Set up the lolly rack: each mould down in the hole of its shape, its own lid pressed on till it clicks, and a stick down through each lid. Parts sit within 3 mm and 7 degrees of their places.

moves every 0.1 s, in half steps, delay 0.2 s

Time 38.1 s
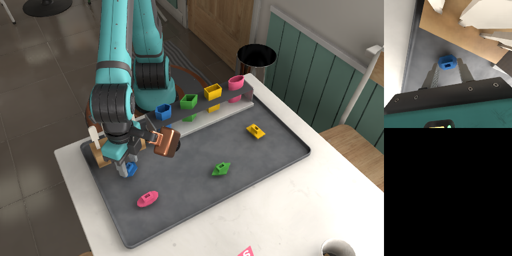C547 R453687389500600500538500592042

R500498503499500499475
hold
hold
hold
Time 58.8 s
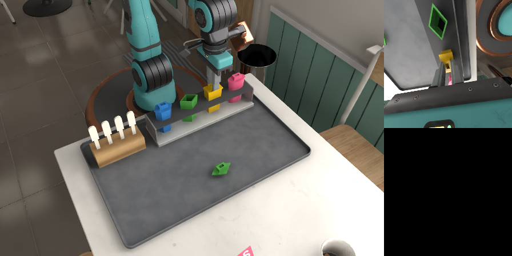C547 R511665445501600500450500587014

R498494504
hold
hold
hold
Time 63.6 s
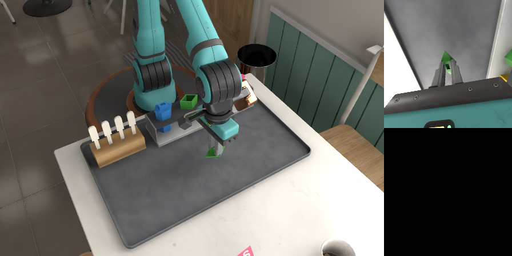C547 R509675401500600500443500582014

R450428612500510500500
R448434616501510501500
R449442613501508501500
R455464597501506501500
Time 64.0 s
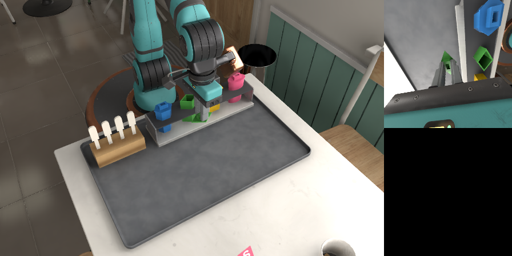C547 R500663421500600499447501585014

R468486572500504500500
R481502541
hold
hold
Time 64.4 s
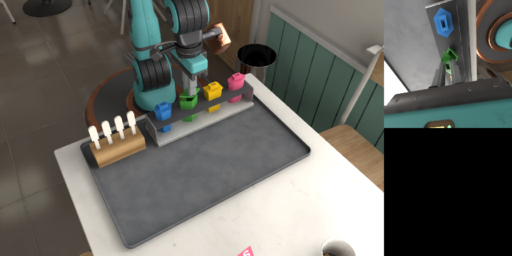C547 R494659434500600499450501586014

hold
R500510503500502500500
R500524503
R499530501
R499528501
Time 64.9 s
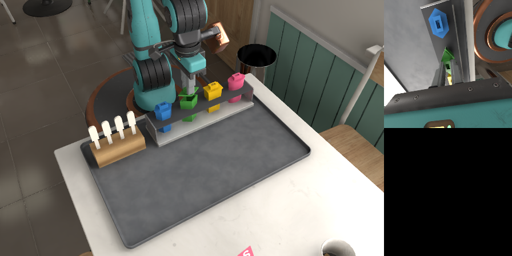C547 R493660435500600500450500587014

R499522501
R499518501
R499516501
R499520501
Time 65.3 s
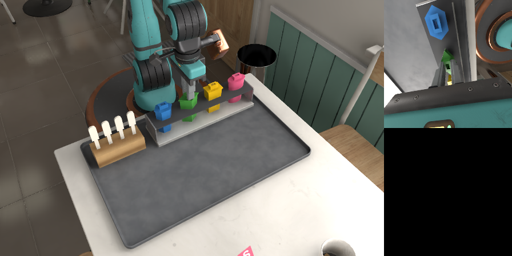C547 R493665435500600500451500587014

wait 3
R499510501
R499500501501500501516
R500498503
R500494503
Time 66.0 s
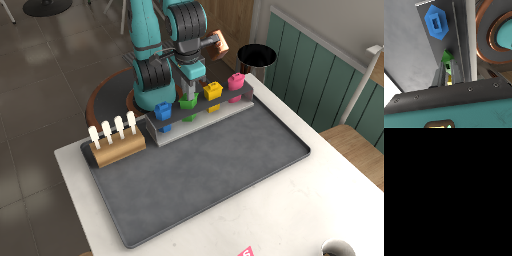C547 R493665435500600500451500587024

hold
R499496501
hold
hold
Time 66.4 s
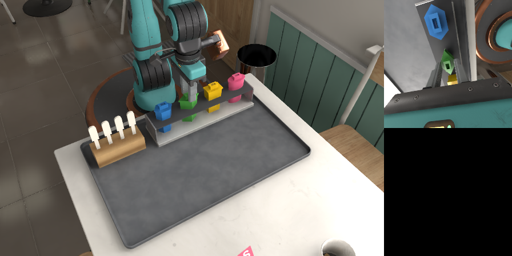C547 R493665435499600500451500587030

R486484494
R468472483
R437458465
R411456451500500500493
R391456442
R383462436
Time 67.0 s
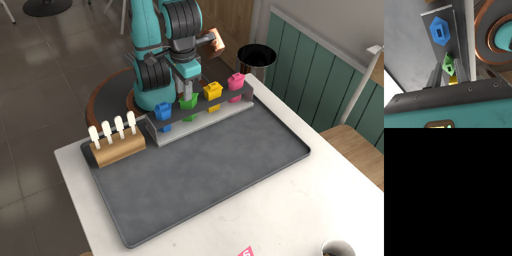C547 R489661433500600500451500587030

R382466434
R384472437
R404482447
R427492461
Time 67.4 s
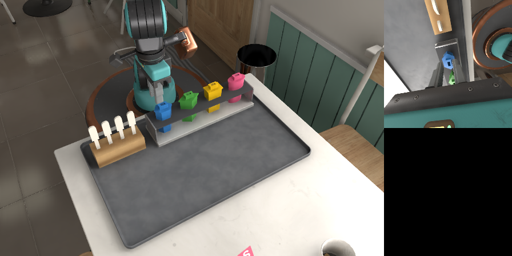C547 R467654420500600500450500587023

R457498479
hold
hold
hold
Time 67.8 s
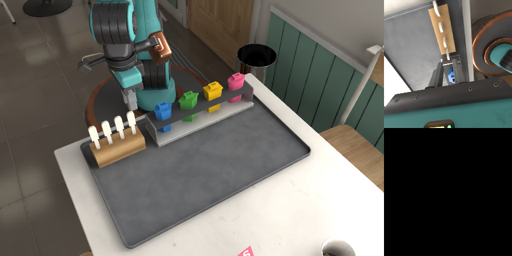C547 R456653414500600500451500587023

R500498500
hold
R500510500
R501534501
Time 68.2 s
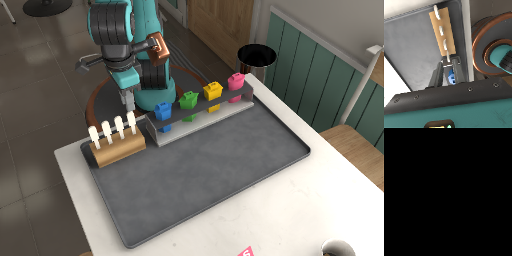C547 R455653413500600500451500587023

R500552503
R500558503
R500548503
R500534503
